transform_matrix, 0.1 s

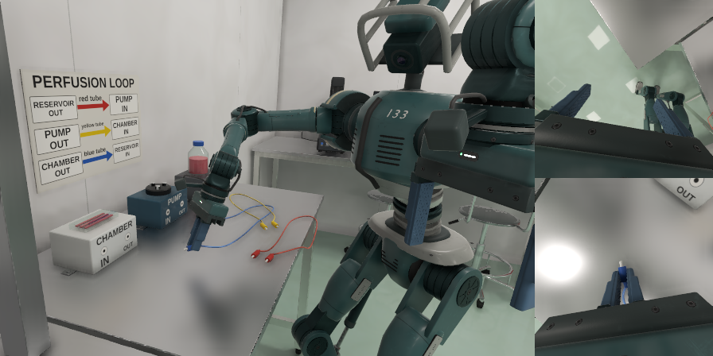R 534 -117 58, 37 7 -93, 19 -98 1, 12. L 380 447 294, 0 0 -100, 0 -100 0, 110. Base. Camera 684 646 454, -39 -88 -27, -92 39 5
right matrix: 0.909 0.194 0.368 0.534 0.182 -0.981 0.066 -0.117 0.374 0.007 -0.927 0.058; gripper: 0.012
left matrix: 1.000 0.000 0.000 0.380 0.000 -1.000 -0.001 0.447 0.000 0.001 -1.000 0.294; gripper: 0.110
base: 0.000 0.000 0.000

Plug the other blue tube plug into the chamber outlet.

right matrix: 0.924 0.029 0.380 0.554 0.032 -0.999 -0.002 -0.128 0.380 0.014 -0.925 0.062; gripper: 0.000
